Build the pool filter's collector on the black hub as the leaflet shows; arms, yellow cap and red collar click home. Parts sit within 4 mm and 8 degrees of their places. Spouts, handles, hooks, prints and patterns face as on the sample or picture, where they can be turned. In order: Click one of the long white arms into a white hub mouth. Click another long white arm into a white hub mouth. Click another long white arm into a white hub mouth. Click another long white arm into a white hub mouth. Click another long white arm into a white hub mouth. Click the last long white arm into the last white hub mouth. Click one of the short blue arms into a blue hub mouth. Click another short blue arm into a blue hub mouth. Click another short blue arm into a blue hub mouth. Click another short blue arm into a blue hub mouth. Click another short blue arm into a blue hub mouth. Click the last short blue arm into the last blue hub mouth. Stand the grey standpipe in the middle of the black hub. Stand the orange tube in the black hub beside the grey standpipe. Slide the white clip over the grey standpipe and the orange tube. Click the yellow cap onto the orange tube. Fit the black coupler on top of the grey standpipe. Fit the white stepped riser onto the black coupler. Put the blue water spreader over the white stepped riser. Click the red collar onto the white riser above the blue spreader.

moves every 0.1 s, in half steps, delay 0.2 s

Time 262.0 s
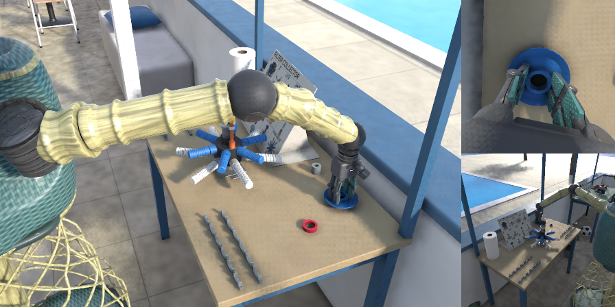C535 R588735529499600499407499463043e510610467

R447424528e481434485
R432416535
R424410540
R419406541
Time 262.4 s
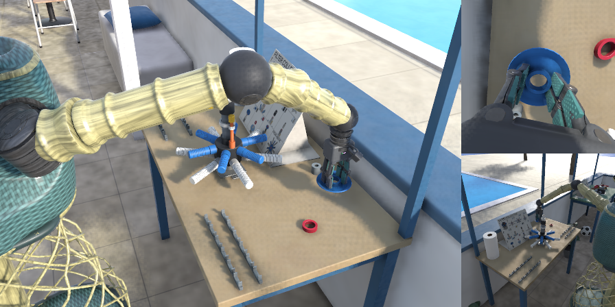C535 R578719534500600499407499463043e506595464

R419406541
R419406541e465428493
R418406543e462432493
R418408543
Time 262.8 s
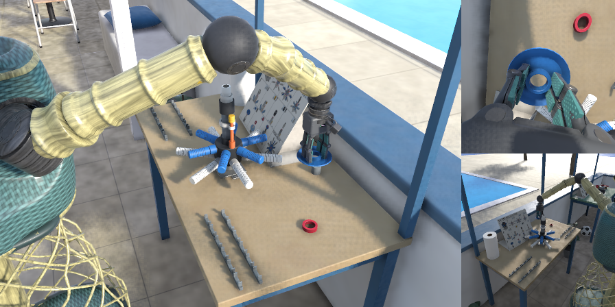C535 R561699543500600499407500463043e498577463

R418410543
R416408544
R415408545
R415412545e460446503
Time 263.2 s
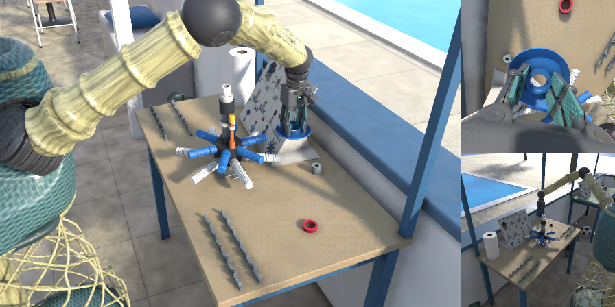C535 R544679552500600499407500463043e488562463

R412414545
R410416546
R409420548
R407430549
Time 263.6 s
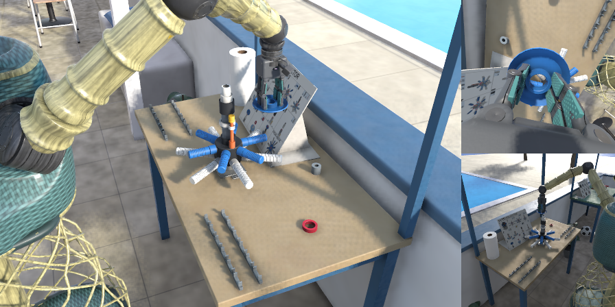C535 R526661562500600499407500463043e478550464

R409446548
R415468545e469474522
R419490541
R435508535501498502500
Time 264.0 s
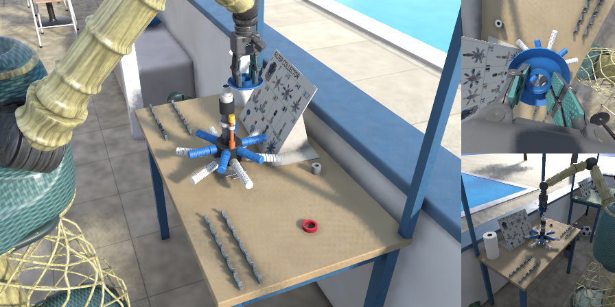C535 R506649572500600498407500463043e469541469

R449518526
R471522515
R490520506
R498512501
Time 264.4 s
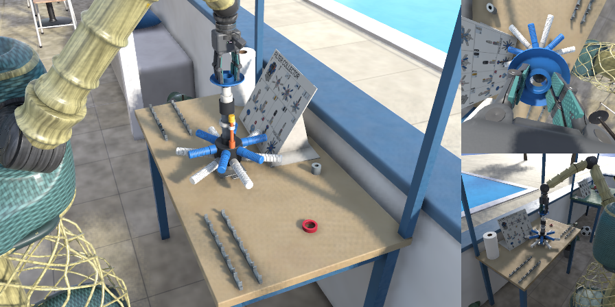C535 R495651578500600499407499462043e466539474

hold
hold
hold
hold
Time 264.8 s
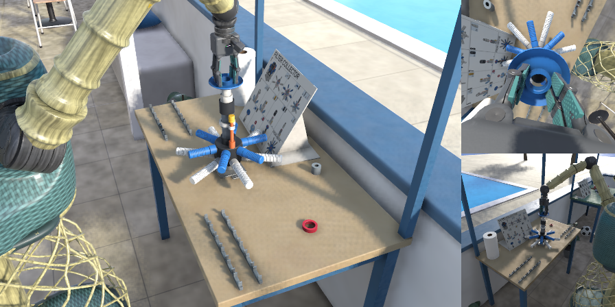C535 R495653578499600499407499463043e466539475

hold
hold
R500506500
R502514499
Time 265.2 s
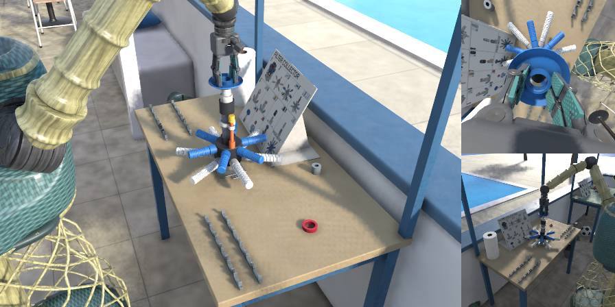C535 R495653578499600499407499463043e466539475

R502520499
R500520500
R500522500
R500524500
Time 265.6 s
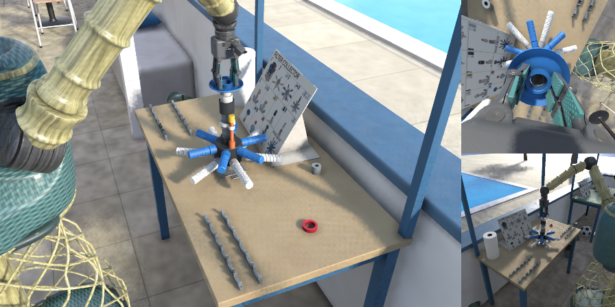C535 R495657578499600499407499463043e467540476

R501526502
R503524500
R503520500e510510505
R500514500e508508503
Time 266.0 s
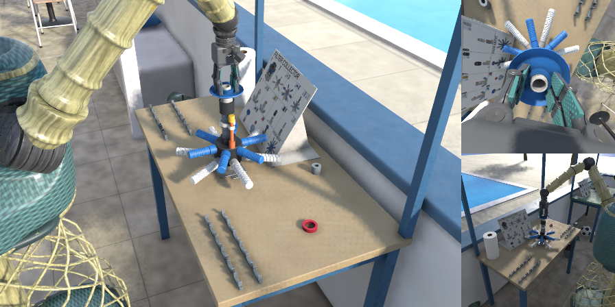C535 R496663578499600499407499462043e469542478

R499510498e504504505
Re503504503
R500510500
hold
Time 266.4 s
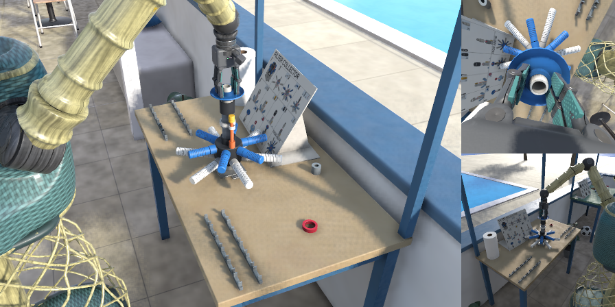C535 R496663578500600499407499462043e469542479

hold
R500504500500500500510
R498500501500500500509
R498498501
R498494501
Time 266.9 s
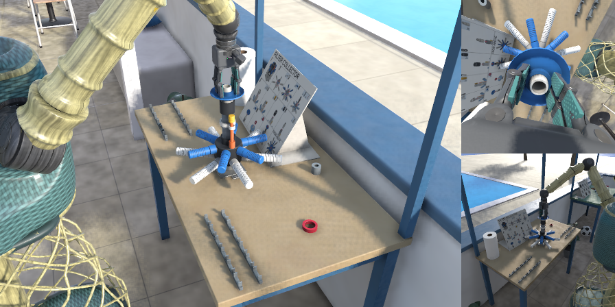C535 R496664578499600499407499462049e469543479

R500486500
R502478499
R503464495
R506456489500500500508
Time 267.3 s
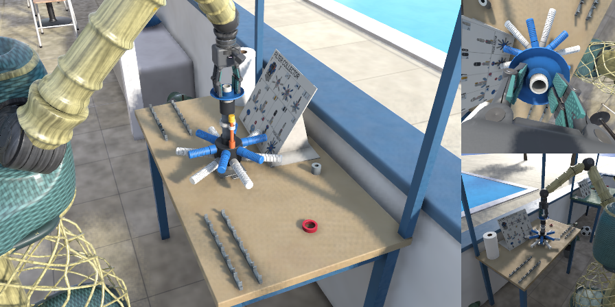C535 R496662578499600499407499462052e469542477

R514464482
R521482476
R526498469
R529506464e512508468
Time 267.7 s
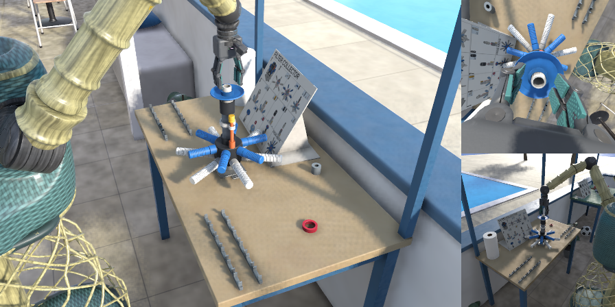C535 R498654575499600499407499463060e468540472

R537512451e517514459
R549522438e522518452
R560538426e525522446
R563550421e528528447
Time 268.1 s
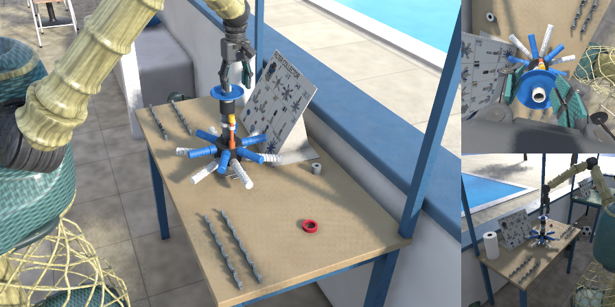C535 R506656565499600499407499462060e471543463

R562558419e529532448
R561562420e530534452
R560566423499502498500e530536458
R562572425e530540461
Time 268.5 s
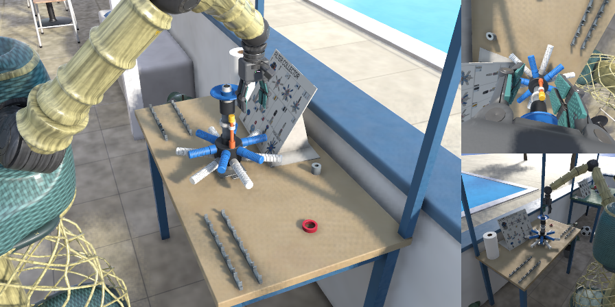C535 R519667548499600499407499462060e478550451

R559574427e529542464
R557574429e528542468
R556574430e528544468
R556576430e529548469
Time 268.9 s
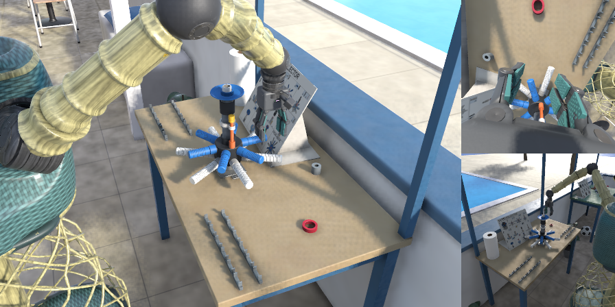C535 R532683531499600499407499463060e484560443

R556578430e527548471
R554578428e526550472
R556576430e526552472
R554572431e524552473
